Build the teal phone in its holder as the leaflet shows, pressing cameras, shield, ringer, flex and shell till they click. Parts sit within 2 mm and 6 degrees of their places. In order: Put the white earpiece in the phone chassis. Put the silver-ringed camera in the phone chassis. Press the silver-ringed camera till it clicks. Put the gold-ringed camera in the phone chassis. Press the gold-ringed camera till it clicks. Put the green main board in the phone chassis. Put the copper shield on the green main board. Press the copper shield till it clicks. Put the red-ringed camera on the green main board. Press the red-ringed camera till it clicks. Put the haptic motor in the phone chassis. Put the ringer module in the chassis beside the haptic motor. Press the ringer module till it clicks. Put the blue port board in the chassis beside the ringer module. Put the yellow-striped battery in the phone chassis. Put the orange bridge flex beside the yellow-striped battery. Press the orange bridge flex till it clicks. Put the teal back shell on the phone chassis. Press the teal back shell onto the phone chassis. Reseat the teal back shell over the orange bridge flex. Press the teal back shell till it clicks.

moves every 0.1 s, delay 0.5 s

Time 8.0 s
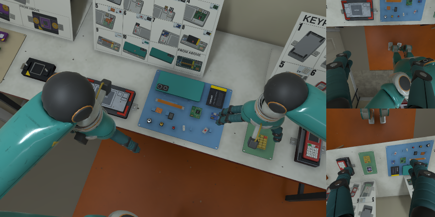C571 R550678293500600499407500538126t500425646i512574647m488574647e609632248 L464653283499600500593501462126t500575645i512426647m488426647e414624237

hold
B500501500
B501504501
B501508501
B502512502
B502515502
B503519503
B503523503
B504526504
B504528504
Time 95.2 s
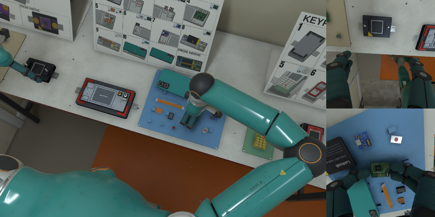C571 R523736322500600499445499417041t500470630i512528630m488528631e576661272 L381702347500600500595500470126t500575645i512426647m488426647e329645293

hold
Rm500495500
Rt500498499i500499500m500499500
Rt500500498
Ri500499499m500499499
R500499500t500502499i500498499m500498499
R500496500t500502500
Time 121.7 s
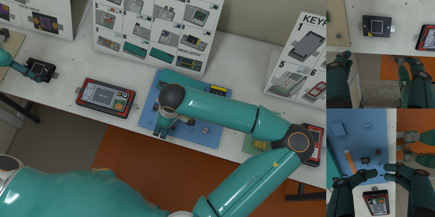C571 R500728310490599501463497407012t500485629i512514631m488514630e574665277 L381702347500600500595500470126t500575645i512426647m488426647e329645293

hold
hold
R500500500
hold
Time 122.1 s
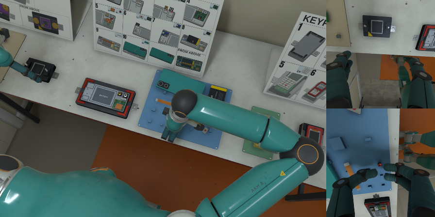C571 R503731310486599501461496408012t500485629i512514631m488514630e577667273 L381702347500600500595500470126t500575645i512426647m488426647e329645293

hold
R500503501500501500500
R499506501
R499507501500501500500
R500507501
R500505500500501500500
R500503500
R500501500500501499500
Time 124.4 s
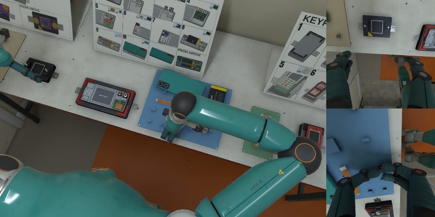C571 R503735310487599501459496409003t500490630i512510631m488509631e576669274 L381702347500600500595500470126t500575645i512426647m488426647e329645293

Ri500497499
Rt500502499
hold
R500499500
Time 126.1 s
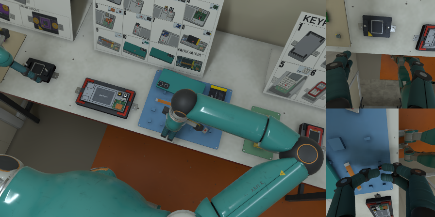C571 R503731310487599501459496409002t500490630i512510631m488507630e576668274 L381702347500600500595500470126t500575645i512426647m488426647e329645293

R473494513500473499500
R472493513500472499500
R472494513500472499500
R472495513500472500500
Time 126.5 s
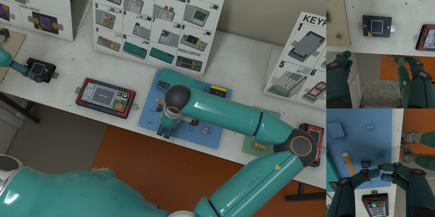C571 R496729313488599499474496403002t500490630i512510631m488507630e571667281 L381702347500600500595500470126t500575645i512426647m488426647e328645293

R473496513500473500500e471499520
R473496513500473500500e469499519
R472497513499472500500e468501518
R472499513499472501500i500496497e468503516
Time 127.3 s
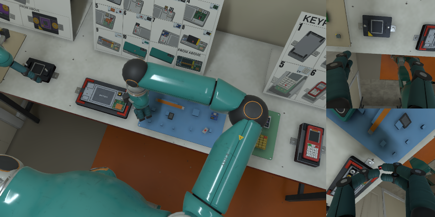C571 R472725325494599490554495416002t500490630i512510631m488507630e545668302 L381702347500600500595500470126t500575645i512426647m488426647e329645293

R495507502500491501500e494504502
R499505501
hold
R500501500500500500500
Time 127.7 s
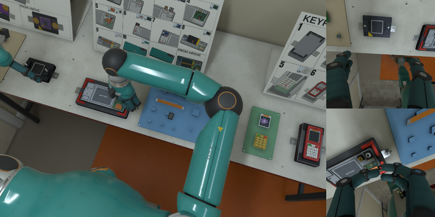C571 R462727329497599486581494442002t500490630i512510631m488507630e532670307 L381702347500600500595500470126t500575645i512426647m488426647e329645293

hold
hold
hold
R500503499500499501500
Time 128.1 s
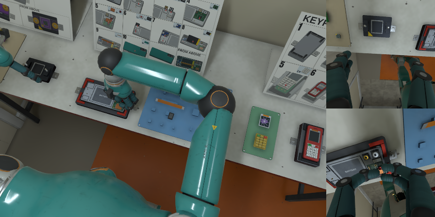C571 R461729330497599486586495449002t500489630i512510631m488507630e531672308 L381702347500600500595500470126t500575645i512426647m488426647e329645293

R501507498500498501500
R501507498
R500505499500499500500
R500504500500498501500
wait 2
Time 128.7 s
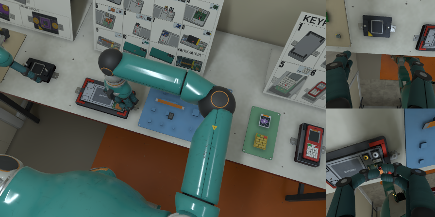C571 R461730330497599486587496450002t500489630i512510631m488507630e531673308 L381702347500600500595500470126t500575645i512426647m488426647e329645293

hold
hold
hold
hold
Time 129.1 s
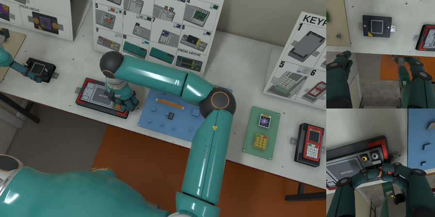C571 R461732329496599485588496452002t500490630i512510631m488507630e532674308 L381702347500600500595500470126t500575645i512426647m488426647e329645293

Rt500501499i500498499
Rt500501500i500499500
Rt500498500i500502500m500502500
Rt500497500i500503500m500503500
Rt500495500i500505500m500506500
Ri500503500
hold
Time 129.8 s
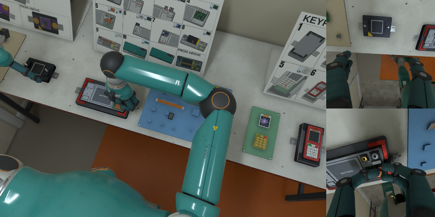C571 R461732329496599486588496452002t500489630i512510631m488507630e532674308 L381702347500600500595500470126t500575645i512426647m488426647e329645293

hold
R500499500
R500497500
R500496500
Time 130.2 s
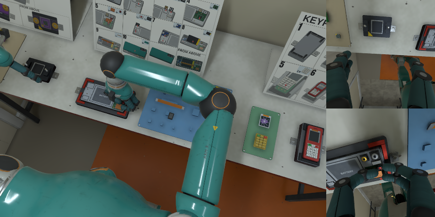C571 R461732329496599486588496452010t500486630i512513631m488512630e532674308 L381702347500600500595500470126t500575645i512426647m488426647e329645293

R500496500
R502496499502500500500m500501501
R504495499505500499500
R507496498507500498500
R508498498507500498500
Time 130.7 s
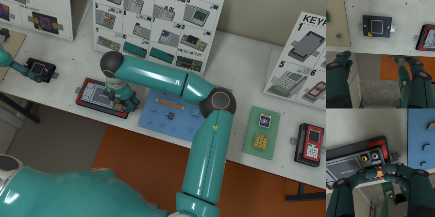C571 R461731329496599486588496452012t500485630i512514631m488513630e532673308 L381702347500600500595500470126t500575645i512426647m488426647e329645293

R507501499507500498500
R504502499505500499500
R502502499
R501501500501500499500
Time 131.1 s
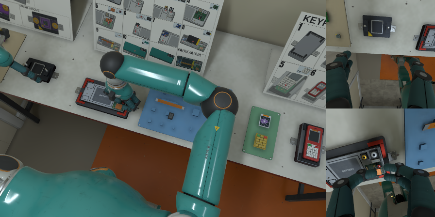C571 R462729329497600490588498452013t500484630i512514631m488514631e534671307 L381702347500600500595500470126t500575645i512426647m488426647e329645293

hold
hold
hold
hold
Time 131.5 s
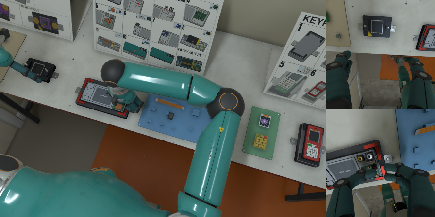C571 R464730329499600499588500452013t500484630i512514631m488514631e537670306 L381702347500600500595500470126t500575645i512426647m488426647e329645293

R500502500
R500505501
R500507501499499500500
R500507500
R500508500500500500500
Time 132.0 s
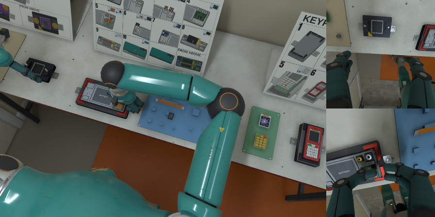C571 R465730329500600500588500452013t500484630i512514631m488514631e536670306 L381702347500600500595500470126t500575645i512426647m488426647e329645293

R500510500t500500501
R501510499
R502510499
Rt500497505
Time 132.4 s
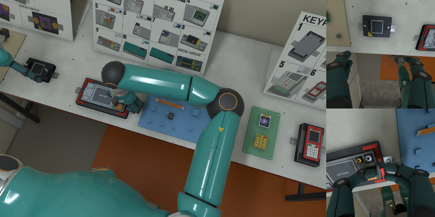C571 R464732329500600499588500453012t500485629i512514631m488514631e536672306 L381702347500600500595500470126t500575645i512426647m488426647e329645293

hold
Rt500496507
hold
Rt500491507i500505500m500505500
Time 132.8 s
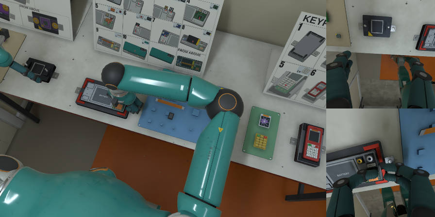C571 R464733329499600500588501453010t500487626i512514631m488514631e536672306 L381702347500600500595500470126t500575645i512426647m488426647e329645293

R503504499t500489507
R502499499t500488507
R501493500t500488506e498492500
R501488500500501499500t500490505
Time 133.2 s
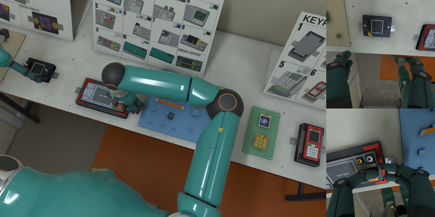C571 R464733329499600500588501453010t500487627i512514631m488514631e536672306 L381702347500600500595500470126t500575645i512426647m488426647e329645293

R506484498500506500500t500495502
R514483495500512501500t500504497
R526485492500519501500t500506496
R536489489501526501500
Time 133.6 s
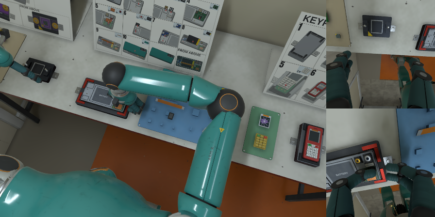C571 R465731329500600499588500453024t500478632i512518631m488519631e536671306 L381702347500600500595500470126t500575645i512426647m488426647e329645293

R540493487501530502500t500503498
R541495486500533503500e541492473
R541497486500534503500
R541499487500534502500
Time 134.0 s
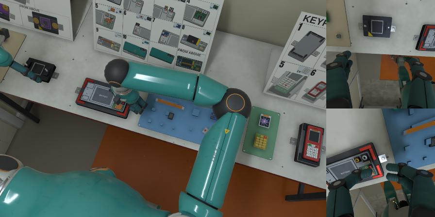C571 R471724327499600500579501438025t500477631i512519631m488519631e543667303 L381702347500600500595500470126t500575645i512426647m488426647e329645293

R542502487499534503500
R542503487499534503500
R541504486499534503500
R541505486499534503500
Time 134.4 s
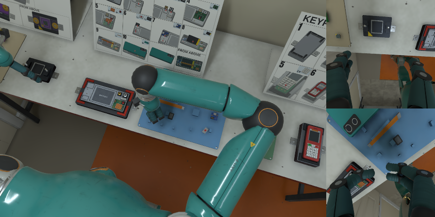C571 R488722321496600503541504409022t500480629i512519631m488519631e560664291 L381702347500600500595500470126t500575645i512426647m488426647e329645293

R541507487499534504500e525495455
R540509488499533504500
R536512489498531504500
R530514490498528503500
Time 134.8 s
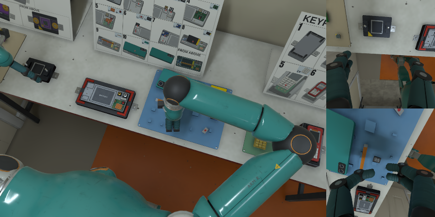C571 R506723315493600504490504401022t500480629i512519631m488519631e575664275 L381702347500600500595500470126t500575645i512426647m488426647e329645293

R521513493499522502500
R511511497499515502500
R505508499499508501500
R502504500500504500500
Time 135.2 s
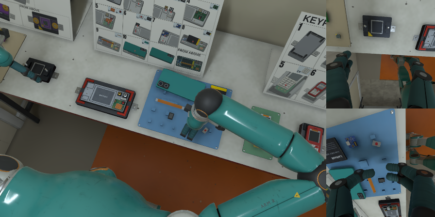C571 R523727310490599507444500417022t500480629i512519631m488519631e584663255 L381702347500600500595500470126t500575645i512426647m488426647e329645293

R500502500
hold
hold
hold
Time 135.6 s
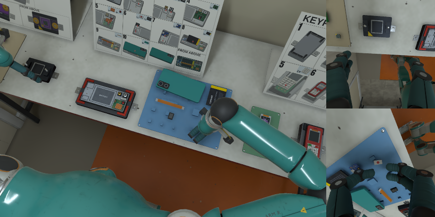C571 R529731308489599507425497434022t500480629i512519631m488519631e586664249 L381702347500600500595500470126t500575645i512426647m488426647e329645293

hold
R500504500
R501508501
R501510501
R500508501500501500500
R500506500
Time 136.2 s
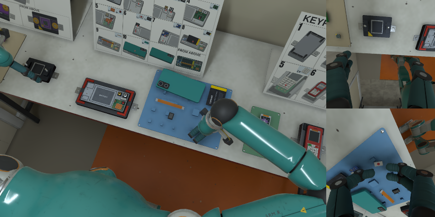C571 R529732308489599508424497435022t500480629i512519631m488519631e586664249 L381702347500600500595500470126t500575645i512426647m488426647e328645293

R500503500
hold
hold
R500500500
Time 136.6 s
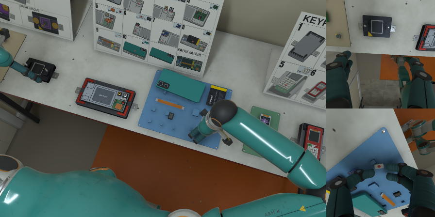C571 R529736308489599508424497435022t500480629i512519631m488519631e587665249 L381702347500600500595500470126t500575645i512426647m488426647e328645293

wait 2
Rt500504500i500495500m500495500
hold
Rt500504500i500495500m500495500
Rt500503500i500495500m500495500
Rt500499500i500499500m500499500
Rt500500499i500498498m500499499
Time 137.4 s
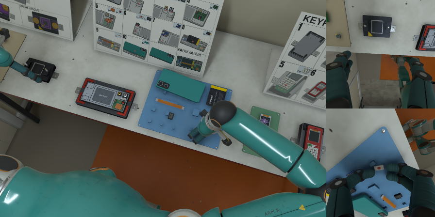C571 R529736308490599508424497435021t500480629i512518631m488518631e587666250 L381702347500600500595500470126t500575645i512426647m488426647e328645293

hold
Rt500503499i500497499m500499500
R500499500m500499500
R500497500
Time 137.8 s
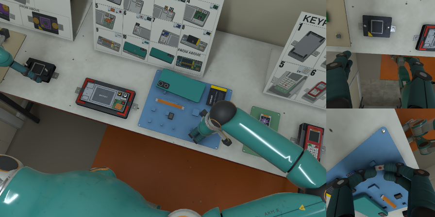C571 R529736308490599508424497435013t500483630i512514632m488512631e587666250 L381702347500600500595500470126t500575645i512426647m488426647e328645293

R500492500
R500487500
R500487500
R499492500
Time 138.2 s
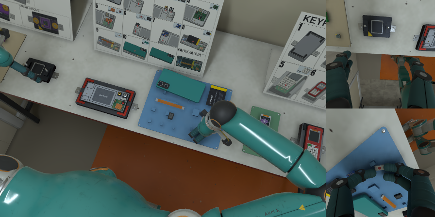C571 R529736308490599508424497435013t500483630i512514631m488512630e587666249 L381702347500600500595500470126t500575645i512426647m488426647e328645293

R500497500
hold
hold
R500500500
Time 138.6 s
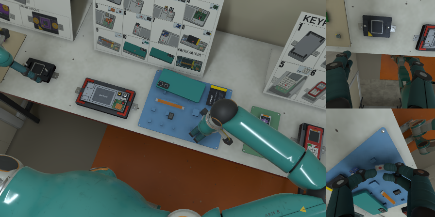C571 R529732308490599508424497435013t500483630i512514632m488512630e587664249 L381702347500600500595500470126t500575645i512426647m488426647e328645293

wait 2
R490499503500506500500
R478497506499511501500e494501522
R466496510499513501500e489501534
R459495513500514500500e484503542
R454495513500514500500e477503548
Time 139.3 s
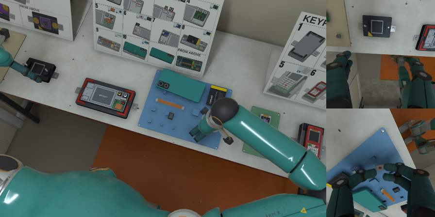C571 R529731308490599508424497435013t500483630i512514632m488512630e586664249 L381702347500600500595500470126t500575645i512426647m488426647e328645293

R451494514500514501500e471500549
R449496514499514501500
R449495515500514501500
R450495515500514501500
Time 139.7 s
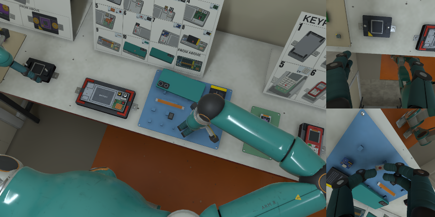C571 R516730312491599509413496451013t500483630i512514632m488511630e582665262 L381702347500600500595500470126t500575645i512426647m488426647e329645293

R450496514500514501500
R449496514500514501500
R450496514500514501500e452494530
R450497514501514501500
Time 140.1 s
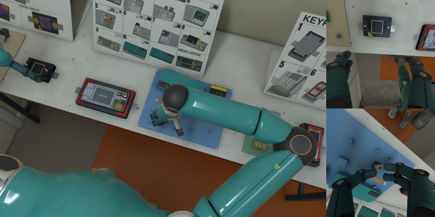C571 R495727319492599510405496470013t500483630i512514632m488511630e568665284 L381702347500600500595500470126t500575645i512426647m488426647e329645293

R449498514501514501500
R449499515500514501500
R450498515500514501500
R450500514501514501500
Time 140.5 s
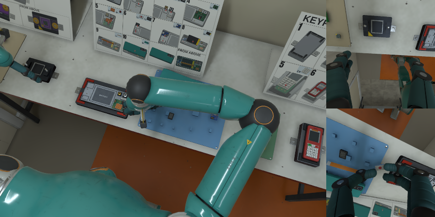C571 R473725325494599511401495491013t500483630i512514632m488511630e549664299 L381702347500600500595500470126t500575645i512426647m488426647e329645293

R451502514501514501500e448500507
R458505512501513502500e456499503
R466506510502513502500i500496498e463502501
R477507507502513501500
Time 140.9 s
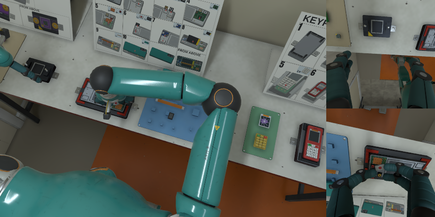C571 R451725332496599511401495512013t500483630i512514632m488511630e527664308 L381702347500600500595500470126t500575645i512426647m488426647e329645293

R487508504501512501500
R494505502501508501500
R498504501500504501500
R499502500500502501500
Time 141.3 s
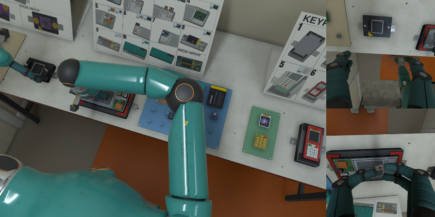C571 R432727337498599513406493532013t500483630i512514632m488511630e507664310 L381702347500600500595500470126t500575645i512426647m488426647e329645293

R500501500
hold
hold
hold
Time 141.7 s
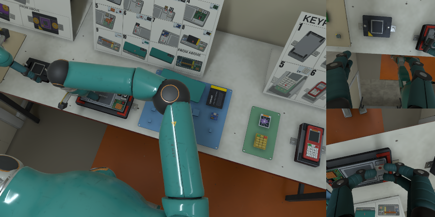C571 R429729338499599514411493544013t500483630i512514632m488511630e502666310 L381702347500600500595500470126t500575645i512426647m488426647e329645293

R500503500
R500506501
R499507501500499500500
R499506501
R500504500
hold
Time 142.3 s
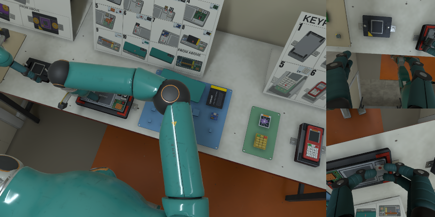C571 R429729338498599514411492545013t500483630i512514632m488511630e502666310 L381702347500600500595500470126t500575645i512426647m488426647e329645293

hold
hold
hold
hold
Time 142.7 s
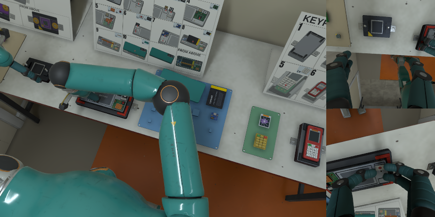C571 R428732339498599514411492544013t500483630i512514632m488511630e502668310 L381702347500600500595500470126t500575645i512426647m488426647e329645293

hold
Rt500501500i500498499
Rt500500499i500499500
Rt500498500i500502500m500502500
Rt500497500i500503500m500503500
Ri500504500m500505500
Rt500499500
Ri500502500m500503500
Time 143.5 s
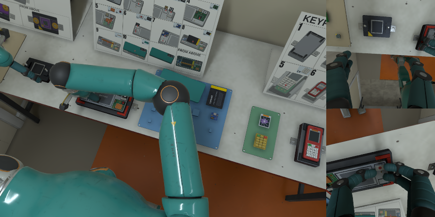C571 R429732339498599514411492544013t500483630i512514632m488511630e502668311 L381702347500600500595500470126t500575645i512426647m488426647e329645293

hold
R500499500
R500497500i500500499
R500495500
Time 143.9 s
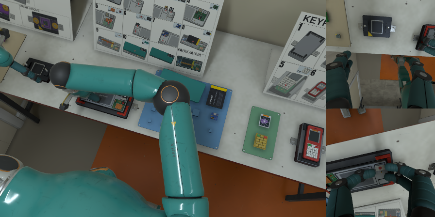C571 R429732339498599514411492544019t500481630i512517632m488516630e502668310 L381702347500600500595500470126t500575645i512426647m488426647e329645293

R500494500
R500495500
hold
hold
hold
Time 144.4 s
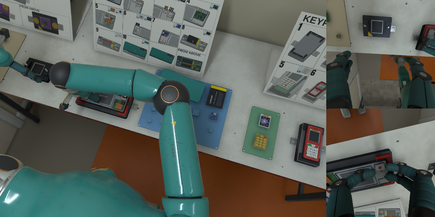C571 R429732339498599514411492544020t500481629i512518631m488517630e502667310 L381702347500600500595500470126t500575645i512426647m488426647e329645293

hold
hold
R500498500
R501496500500501500500
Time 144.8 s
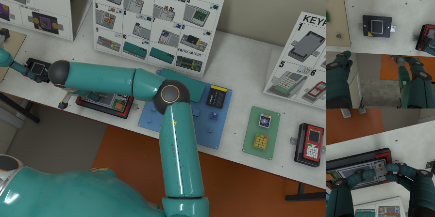C571 R429730339498599514411492544020t500481629i512518631m488517630e502667310 L381702347500600500595500470126t500575645i512426647m488426647e329645293

R507490498500505501500
R513486496500511502500
R521487494499520503500e523488499
R526491493498527504500
R528493493497532505500
R528495492497534505500
R528497492497536505500
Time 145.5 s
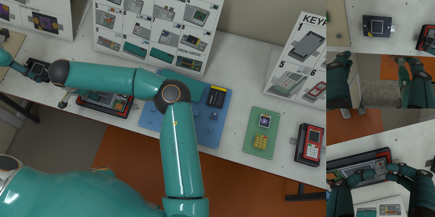C571 R431727338498599515413491549020t500481629i512518631m488517630e506665310 L381702347500600500595500470126t500575645i512426647m488426647e329645293

R528498492497537505500
R529498492497537505500e529498494
R529499492497536505500e530495492
R529500492497536504500
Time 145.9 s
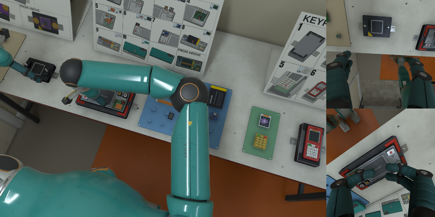C571 R442723335497599513441488580020t500481629i512518631m488517630e518662309 L381702347500600500595500470126t500575645i512426647m488426647e329645293

R528501492496537504500
R528500493496537504500
R529501492497537504500
R529502492497536503500
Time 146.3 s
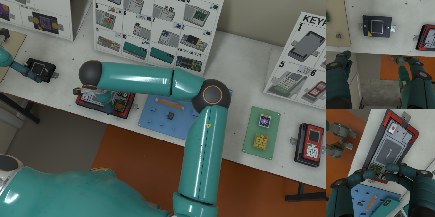C571 R454722331496599511493489599020t500481629i512518631m488517630e531661307 L381702347500600500595500470126t500575645i512426647m488426647e329645293

R529502492496536503500e525496486
R528503492496537503500
R528503493496537503500
R529505492496537502500
